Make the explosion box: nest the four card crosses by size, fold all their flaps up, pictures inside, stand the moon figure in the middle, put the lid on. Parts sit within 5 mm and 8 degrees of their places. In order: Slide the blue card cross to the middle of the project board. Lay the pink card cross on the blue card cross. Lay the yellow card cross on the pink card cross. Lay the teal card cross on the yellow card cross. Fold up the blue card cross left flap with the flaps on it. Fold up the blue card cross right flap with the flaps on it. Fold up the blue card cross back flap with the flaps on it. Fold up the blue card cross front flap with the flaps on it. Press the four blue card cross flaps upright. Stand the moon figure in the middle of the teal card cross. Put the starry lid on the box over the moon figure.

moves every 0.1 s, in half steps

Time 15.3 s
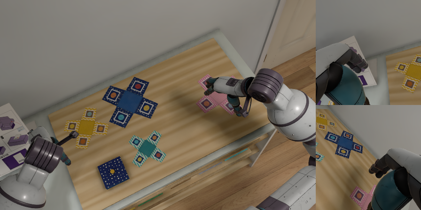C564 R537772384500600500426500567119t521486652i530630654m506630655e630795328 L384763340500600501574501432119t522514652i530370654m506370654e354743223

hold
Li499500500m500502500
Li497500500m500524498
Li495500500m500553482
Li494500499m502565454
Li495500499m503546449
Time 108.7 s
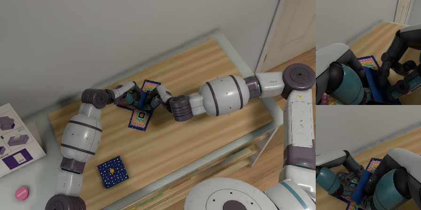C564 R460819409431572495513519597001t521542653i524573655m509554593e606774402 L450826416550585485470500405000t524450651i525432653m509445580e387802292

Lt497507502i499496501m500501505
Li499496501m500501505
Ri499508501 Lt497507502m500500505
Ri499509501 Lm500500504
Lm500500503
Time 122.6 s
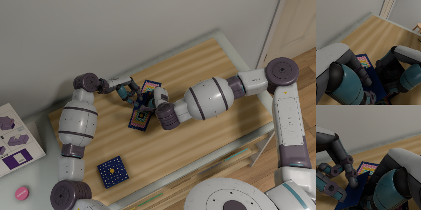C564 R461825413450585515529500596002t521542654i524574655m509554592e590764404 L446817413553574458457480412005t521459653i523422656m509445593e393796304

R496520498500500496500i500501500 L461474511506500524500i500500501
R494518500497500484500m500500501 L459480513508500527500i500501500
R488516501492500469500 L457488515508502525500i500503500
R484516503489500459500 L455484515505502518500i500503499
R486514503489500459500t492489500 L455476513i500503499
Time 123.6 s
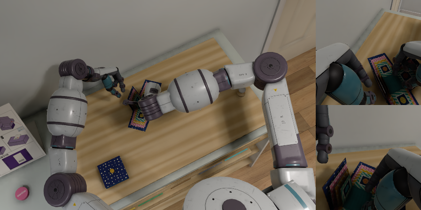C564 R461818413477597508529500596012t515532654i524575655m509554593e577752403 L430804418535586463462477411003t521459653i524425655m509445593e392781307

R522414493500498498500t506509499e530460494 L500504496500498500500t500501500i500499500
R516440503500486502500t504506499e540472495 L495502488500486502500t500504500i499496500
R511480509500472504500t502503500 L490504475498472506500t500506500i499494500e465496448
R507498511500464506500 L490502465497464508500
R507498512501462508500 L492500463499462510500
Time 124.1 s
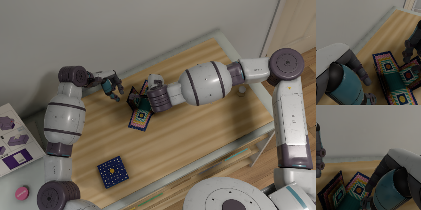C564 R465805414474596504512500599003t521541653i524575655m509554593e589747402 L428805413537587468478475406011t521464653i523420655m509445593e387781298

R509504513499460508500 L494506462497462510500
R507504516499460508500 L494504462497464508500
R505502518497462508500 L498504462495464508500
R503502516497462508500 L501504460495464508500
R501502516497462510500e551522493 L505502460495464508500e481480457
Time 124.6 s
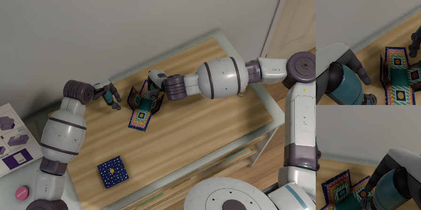C564 R466805417469595494481500598003t521541653i524575655m509554593e605753401 L428806405539589478510472404012t521464653i523419655m509445593e379779283

R501502518497462510500 L507502460493462508500
R501502520497462508500 L511502461494462506500
R499504520495462508500 L513504461494464506500
R497504522495462508500 L515504461492464505500
R495502522495462508500 L521504461492464505500
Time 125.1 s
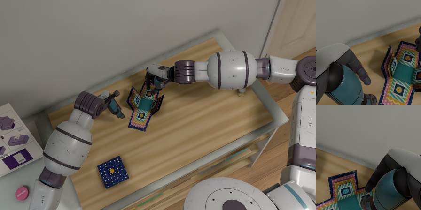C564 R465805421468592479445500584003t521541653i524575655m509554593e613759400 L431807393540591488546469417012t521464653i523419655m509445593e376776274

R495502520495462508500e506518500 L522504463492464505500
R493502520493462508500e494522504 L524502466492464505500
R491502519494464506500 L528502466492464505500
R489504519494464504500 L532504468490464503500e505480514
R487504517494462504500 L534502470490464503500e507482520
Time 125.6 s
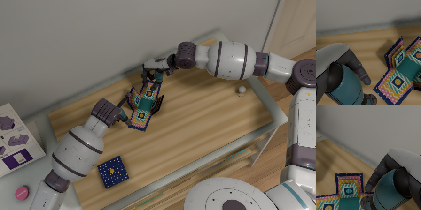C564 R464806425473589464420500560003t521541653i524575655m509554593e610765401 L438808384540592495572466439012t521464653i523419655m509445593e375772274

R485504517494462506500 L536502472490464503500e510486529
R485504515494462504500 L538510474490464501500e512496533
R485502515494464504500 L537514478490466501500e512496533
R487502509496474502500 L529544484492474499500e509510523
R492502505498484500500 L521572489494486500500
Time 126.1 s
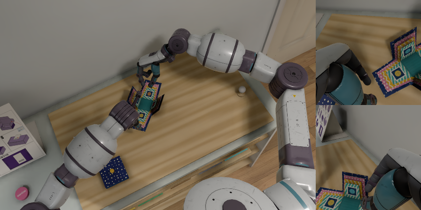C564 R460806428483586452405499532003t521541653i524575655m509554593e598774404 L447812378539592501587463467012t521465653i523419655m509445593e378771281

R496500502 L511560493496494500500
L502524498
R502498500500500500500
hold
hold
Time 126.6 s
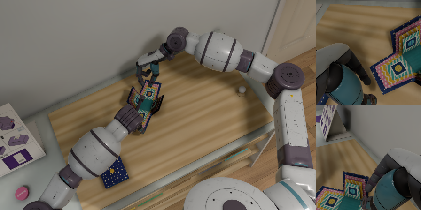C564 R460806429485586451404500529003t521541653i524575655m509554593e596774404 L448819377539592500588463470012t521465653i523419655m509445593e378775281

hold
hold
R500500498
hold
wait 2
R492536475 L502512502496502502500
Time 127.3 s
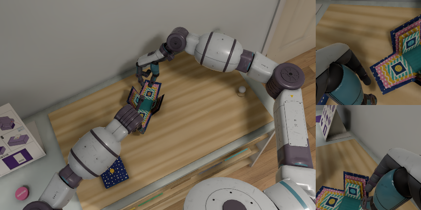C564 R460806428485586451404500529003t521541653i524575655m509554593e596774404 L448819377539592500588463470012t521465653i523419655m509445593e378775281

R485572451498500500500 L504522506494502502500
R485586447 L503526508496502502500
R488572463e508530497 L502524506
R493550478e504518498 L502520500
R499532490e504512498 L500514498
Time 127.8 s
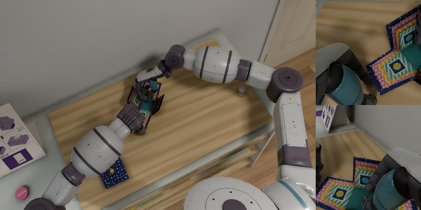C564 R457822419485586450404500529003t521541653i524575655m509554593e597782403 L449825379538592497588463470012t521465653i523419655m509445593e379777284

R502524498
R502520502 L502508500
R500516502 Li500497500
Rt497499500
hold
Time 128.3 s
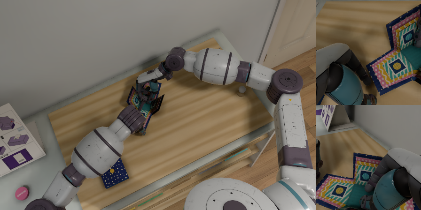C564 R457825418485586450404500529002t524542653i524575655m509554593e598784403 L448826378538593498588463470011t521465653i524421654m509445593e379777284

Rt496499500 Li499497501
hold
R498516498t495498500 L504504506i499496501
R498518498t494498500 L503504512
L503504514
Rt494498501 L501504512i499496501
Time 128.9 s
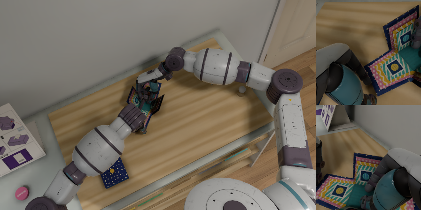C564 R457825418485586450404500529002t524542653i524575655m509554593e597784403 L449825380538593498588463470012t521465653i523420655m509445593e380777285

Rt493498501 L501504508
L501504508
Rt493497500
Rt493497500 L499506508
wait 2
L499502508
Rt493497500 L499496508
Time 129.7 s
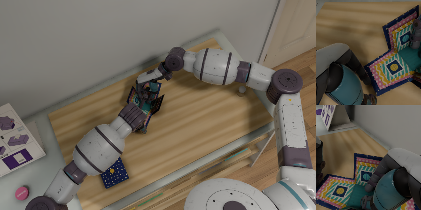C564 R457825418485586450404500529002t522542653i524575655m509554593e597784403 L449825380538593497588463470012t521465653i523419655m509445593e380777286

L499488510
L501480510
Rt492496500 L501472512i500501500e503480508
L503468516i500502499
R500520500t493496501 L505466520506500498500i501503499
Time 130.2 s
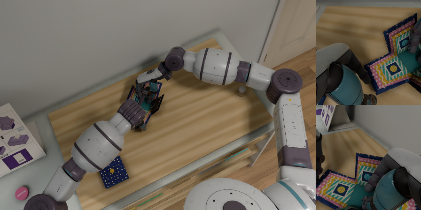C564 R457825418485586450404500529002t521542653i524575655m509554593e597784403 L450819382538593497588463471014t521465653i522416656m509445593e381774288

L507466522512500495500
L506466526518502493500i501504499
L508470531522502493500
L510478533527502492500
L510484535529502490500i500502500
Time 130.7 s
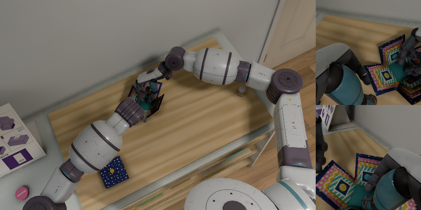C564 R457825418485586451404500529002t520542653i524575655m509554593e597783403 L451811387541591510587464466012t521465653i523419654m509445593e380774286

Rt495495501 L512492537529500490500
L513500539527500490500e491518481
L513510539525502490500i500499501
L511516539525500492500t501498500i500499501
L508520533522496497500t500494500i500502501
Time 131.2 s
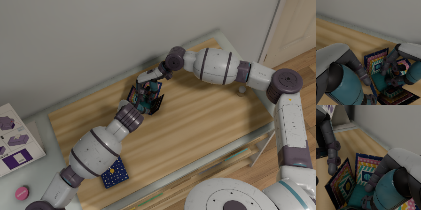C564 R457825419485586451404500529002t521542653i524575655m509554593e597783403 L455809398548582532584468456011t521464653i523421655m509445593e379779283

L504524524522492503500t500494500i500504500
L505526522520492507500t500496499i500504499m500500499
Rt495494500 L503528522520492507500t501490497i502510497m500500497
L504530524520494503500t501485496i502514496m500501496
L506532526520498497500t501488497i502511497m500500496e502530496
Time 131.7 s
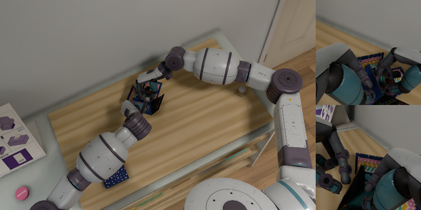C564 R457825418485586451404500529002t521542653i524575655m509554593e597784403 L456815404542577549588480457000t522451651i525433652m509446590e380786283

L506526524516500495500t501494498i501505498m500500496
L505520520t500508502i499491503m500500504
L503512514i498490503
Li498490503
L498506506i498490503
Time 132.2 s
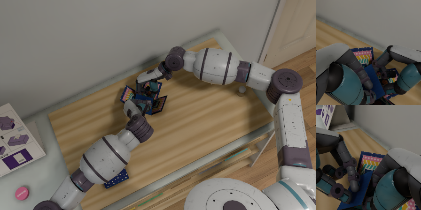C564 R457825418485586451404500529002t521542653i524575655m509554593e597784403 L457818408543572554587481455000t522457653i525431653m509446593e380789283

Rt495494502 Li498490503
Li498489503
Li498489502
Li498489502
Li498488502
hold
Li498488502
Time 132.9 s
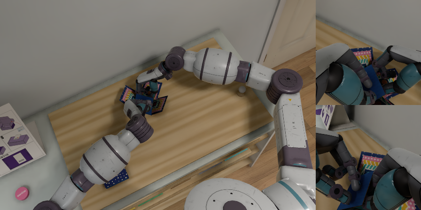C564 R457825419485586450404500529002t521542653i524575655m509554593e597784403 L457818408544572555587481455001t522458653i524427654m509446593e380789283

Li498488503
Rt495493501
hold
Ri500499501
Rt495492501 Li498489502
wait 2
Rt494493501i500498499
hold
Li498488502
Ri500499499
hold
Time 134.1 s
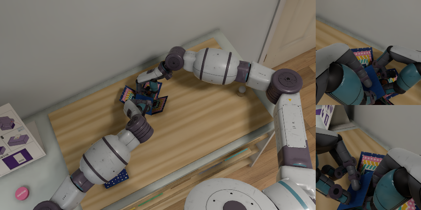C564 R457825419485586450404501529002t522542653i524574654m509554593e597784403 L457818408543572555587481455002t522458653i524425655m509446593e380789283

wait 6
Ri500501501
Rt494492502
hold
hold
hold
Ri500499499
hold
Ri500499499
Rt494491501i500499500
hold
hold
hold
hold
hold
Rt493491501
hold
hold
hold
Ri500500499
Rt493491500i500501500
Ri500501500
hold
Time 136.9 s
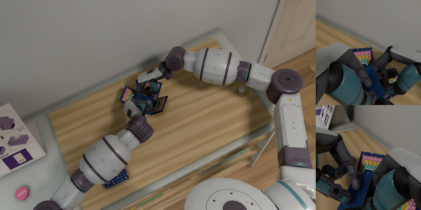C564 R457825419485585450404500529003t521541652i524574654m509554593e597784403 L457818408543572555587481455002t522458653i524425655m509446593e380789283

hold
Rt493491502
Ri500501501 L496508504i498490502
Rt493492502 L492498495494498502500
L489488485490498503500
L488478475482500505500
Rt494493501 L488474467474500506500i500499500
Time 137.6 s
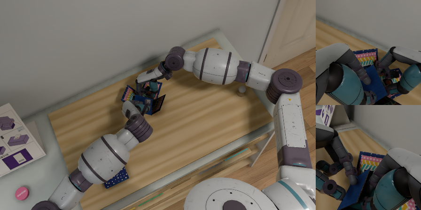C564 R457825419485586450404500529004t521541653i524575655m509554593e597784403 L456816405542575552588481457007t522458653i522416657m509446593e380786283

L488478463471500508500i500502500e499452510
Rt494494501i500499499 L487486461473502508500i501505500
R500510498 L485484459480502505500i501507499
R500496500 L485474459488500503500i501507498
R503466512e504482500 L488464467
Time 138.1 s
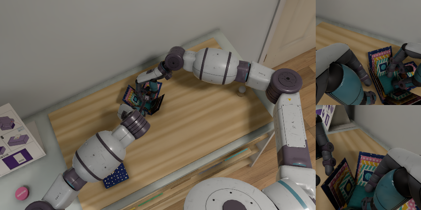C564 R457825418486586450404501529005t519539654i524574654m509554593e597784403 L452810393537586535589477461003t522458653i523423656m509446593e378777282

R510434527t497497501e500468502 L493460480
R513410543t503504500e496460502 L499472492
R515412551502500498500t505504499i499503500e492458501 L500490500
R513444551509498489500t505499499i499506500 L501502520489500507500
R511480547515494479500 L501502542479498517500
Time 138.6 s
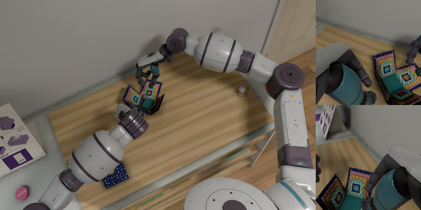C564 R461806429488587453404502529007t520538653i524577654m509555593e595773404 L451805391535588533590478462002t522458653i524425655m509446593e379774282

R513502547520492471500 L504500556474496522500
R517506547520492469500 L508502557474496524500e552454596
R519504543520492469500 L510500555476496527500e558438592
R521502539520492467500 L513498551476496529500e563428586
R524508538520492467500i500501500 L515500549476496527500e571422583
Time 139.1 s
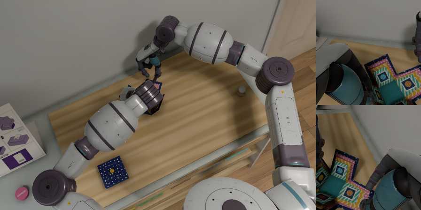C564 R466807441515593468406523524011t521535653i523580654m509555593e583762404 L452805405515598512594490469002t522458653i524425655m509446593e392760307

R522520533518492467500 L515502545478496527500
R518546527514494477500e474484496 L512500535487498521500e557442552
R511574517509496487500e488518501 L509502523493500512500e536456526
R507558509 Le515474509
R500522502
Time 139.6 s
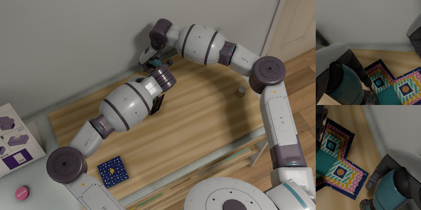C564 R471818448532592478410537522012t521535653i523581654m509555593e577762404 L454805412500600500596500471002t522458653i524425655m509446593e405747318

L500502498500500500500
hold
R500502500
hold
hold
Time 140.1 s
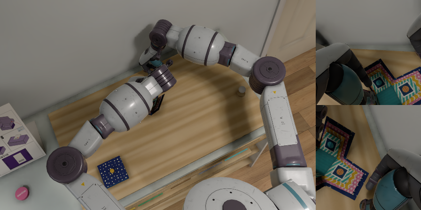C564 R471819448532592478410537523012t521535653i523581654m509555593e577762404 L454805412500600500596500471002t522458653i524425655m509446593e405747318

L502500500
R502500500
R502502500
L500500502
hold
R500504500502502498500 L500518502500502500500e504488500
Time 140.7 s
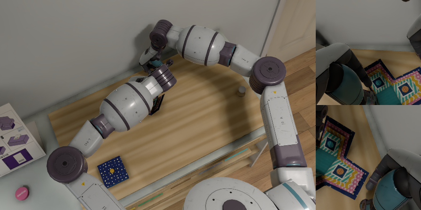C564 R471819448532592478410537523012t521535653i523581654m509555593e577762404 L454805412500600500596500471002t522458653i524425655m509446593e405747319

R500514498504504498500 L502554502500504500500e504494502
R500524496506504498500 L502580504500504500500e502514506
R500526498 L500582502e497528508
R500524500 L498568500
R500518500 L500542500
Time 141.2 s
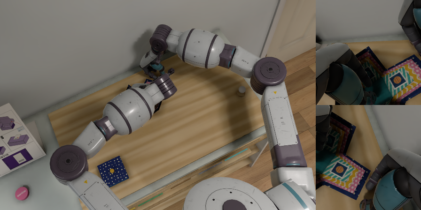C564 R471825448533592480411537526012t521535653i523581654m509555593e578763404 L455823413500600500595500469002t522458653i524425655m509446593e405751320

R500510498 L500526500
L500520500
Ri499502501 L500518500
Lt500499500i500502500
R500508502i499503501 Lt500496499i501505499m500500497
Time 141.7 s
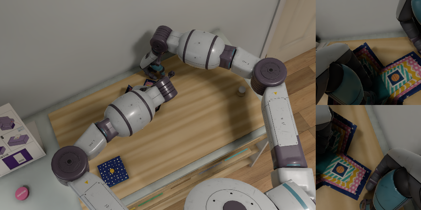C564 R471825447533593481411537526011t521535653i523579654m509555593e578764404 L455826413499600501595501469002t522458653i524426655m509446593e405753320

Lt500493498i501507498m500501496
Lt500495498i501506498m500501496
Ri499504501 L500518498504502496500t500504501i500498501m500500502
R500504500i499505501 L500518494516502493500
R498504498500502498500 L499518490525502488500i499496501e462514461
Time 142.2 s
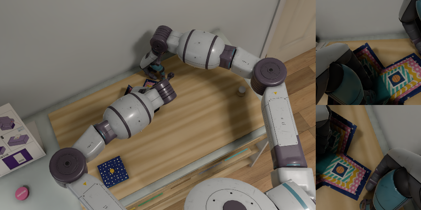C564 R471825447532593481411537526011t521535653i523579655m509555593e578764404 L454826413501600507595502469000t522456652i524427655m509446592e403754318

R498504498i499505501 L497520490531500486500
R496506496 L497520490533500486500t499503501
R498506498 L497520488535500486500t499504502
R498506498 L495522490535500486500t499505502
R498506498 L495522490535500486500t499507502i500498501
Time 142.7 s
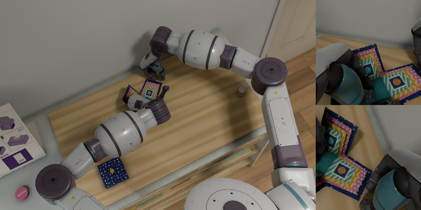C564 R471825446533592481411537527012t521535653i523581655m509555593e579763404 L454826411512592537595501469000t523455653i524425655m509446592e392760305

L496522494529500490500
R496506498 L498522498514500495500t497508502m499499501
R496506496 L500520502504500498500i499498500e498506498
R496506494 Lt496509501i499498500
R494506494 Lt495510501
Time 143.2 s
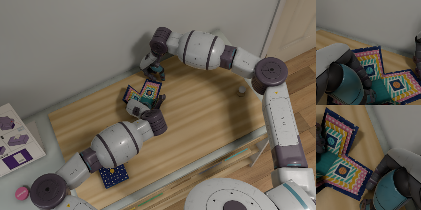C564 R471825445533593481411537528012t521535653i523581655m509555593e579763404 L454826410516585550595501469000t523455653i524425655m508445593e387764300

R494508494 Lt495510502
Lt495510502
Lt494511503
hold
R494506494 Lt494512502
R496500496 Li500501500
R496494496 Lt493512502
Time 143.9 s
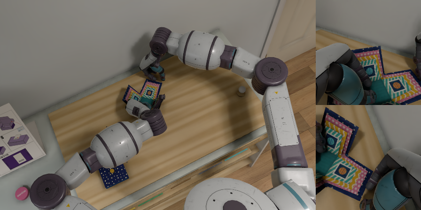C564 R471824445533592481412537528012t521535653i523582655m509555593e579763404 L453826410516585550595500469002t523457653i524424655m508445593e387763299

R494486496i500502500 Lt493512502
R492478493i500501500 Li500501500
R491470489e498484498 Lt492513502
R491466485494498502500i501500500e496478498
R489466481490498503500i500499500e498488498
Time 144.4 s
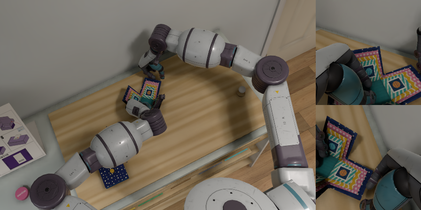C564 R471818444533592480411537528013t521535653i523584655m509555593e579760404 L454826410516585550595500469002t522458653i524426655m508445593e387763299

R489466477484498505500e494494500
R489470477480498507500e496502500
R490474475476498506500i500497499 Lt493503500
R488482473471500508500i500497499 Lt493502500
R488488471471500508500 Lt493500500
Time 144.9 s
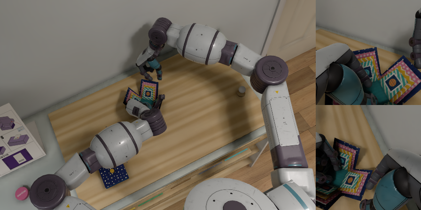C564 R468809437527590465409536521012t521535653i523581655m509555593e578760404 L454825410517585549595499468010t522466655i524426655m508445593e387763299

R488496469471500508500i500498500 Lt493499499
R488504465471498508500 Lt493498499
R486514465471498508500i500501501 Lt493497499
R486522469475502508500t500503500i500500501 Lt493496499
R488524475483506513500t500505500i500496500 Lt493495498
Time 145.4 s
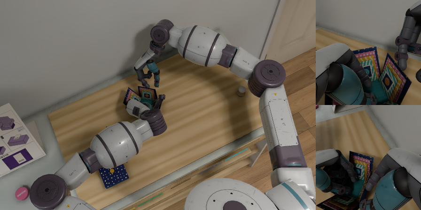C564 R465809427520581445406532513010t521536653i523579655m509555593e577768404 L454825410517585549595499468008t522464654i524426655m508445593e387764299

R491528479487508517500t500505500 Lt493494498
R493528482489508517500t500503499i500497499m500500499 Lt493493498
R491532481485506515500t501508498i501492498m500500497e526536500 Lt493493498
R489532479481504513500t501513496i502487496m500499496 Lt493493498
R487532479481502509500t501514496i502487496m500500496 Lt493492498
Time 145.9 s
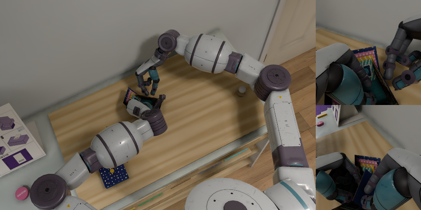C564 R462815421506575435403520515000t522547651i525567652m509554591e585778404 L455826410517585549595499468007t521462654i524426655m508445593e387764300

R489526481488500503500t501508498i501493498m500500496 Lt493491498
R493518488t499493502i498510503m500500504
R494512494498500500500t499492502 Lt493490497
Rt499494502i498511503
Ri498510503 Lt494492497
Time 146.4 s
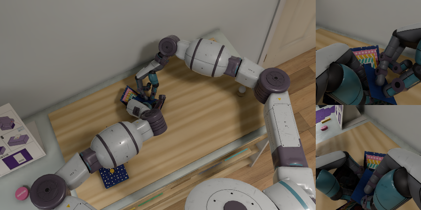C564 R461818418504572431403519514000t521542653i525570653m509554593e585782404 L454826410517585549595499469000t521455652i524425655m508445593e387764299

Ri498509502 Lt494497499
Ri498510503 Lt494500500
R498504504i498511503 L498504504500500500500t495503501
Ri498511503 Lt495506501
Ri498510502 Lt496508502
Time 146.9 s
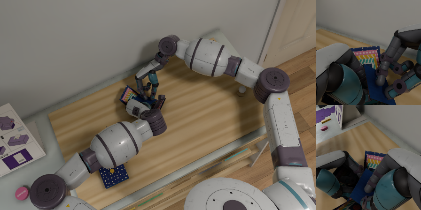C564 R461818418504572430403519514001t521542653i524573655m509554593e585782404 L454826410517585550595499469000t518450651i524425655m508445593e387764299

Ri498510502 Lt498509502i500500499
Lt499511502
Lt500512503
Ri498510502 L502510502t500512503
R498506498 L502518502498500502500t500511503
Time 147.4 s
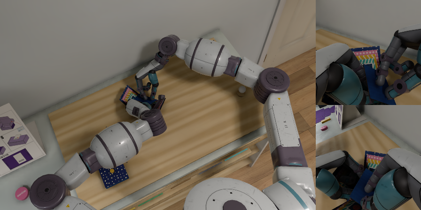C564 R461818418504572430403519514002t521542653i524574655m509554593e585782404 L454826410517585550595500469001t521457653i524426654m508445593e387764299

R498508498 L502520504i500499501
R496508498 L502520504t498509502
L502520506498500502500m501501499
Ri498510502
hold
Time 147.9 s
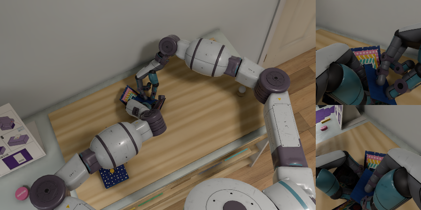C564 R461818418504572431403519515002t521542653i524574655m509554593e585782404 L454826410517585550595500468003t523458653i524425655m509446593e387764299

Lt496508502
Lt495508502
Lt495508501
Li500501500
Ri498511501 Lt494507501
Lt494507501
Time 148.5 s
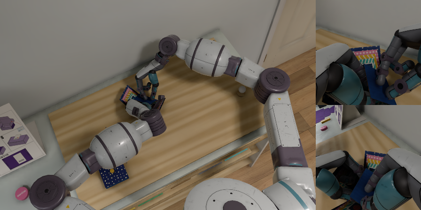C564 R461818418504572430403519515002t521542653i524574655m509554593e585782404 L454826410517585550595499468003t523459654i524425655m509446592e387764299

hold
Lt493507500
L502520504i500501499
hold
Ri498511503 Lt493506501
Lt492506501
hold
Lt492506501
Li500499500
Lt491505501i499499501
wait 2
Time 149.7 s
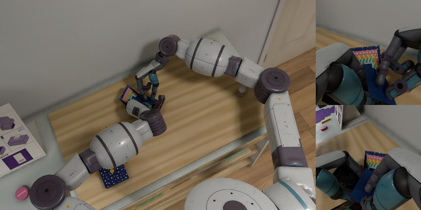C564 R461818418504572430403519515002t521542653i524575655m509554593e585782404 L454826410517585550595499468003t522459653i524424656m509446592e387764299

Li500501500
Lt491506501
hold
Li500502499
Lt490506500
hold
hold
hold
hold
Li500501500
hold
hold
hold
Lt490505500
hold
hold
Lt489505500
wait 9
Lt489504500
Li500502499
Ri499511502
hold
hold
hold
hold
